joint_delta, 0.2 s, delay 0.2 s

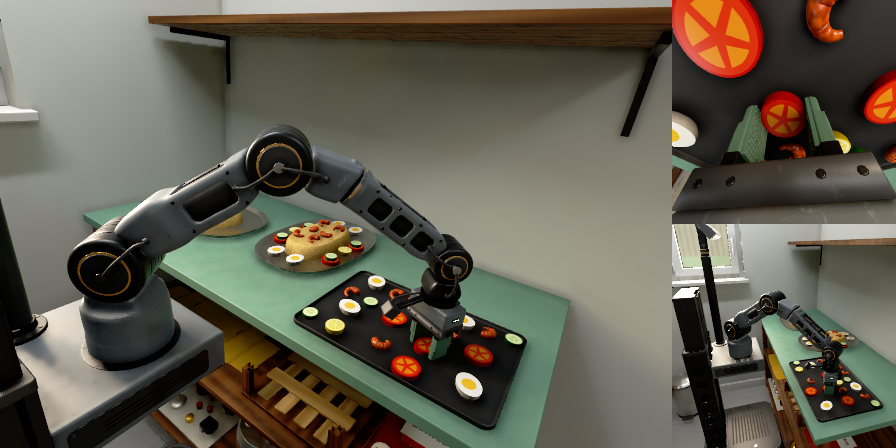R joints 50 48 76 0 56 -25, 414 -428 19, 0 0 -100, 42 91 0, 43. Torso joints 471. Base. Camera -196 -584 495, 78 51 -38, 57 -82 8

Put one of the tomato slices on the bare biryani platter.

R461400605501494516499
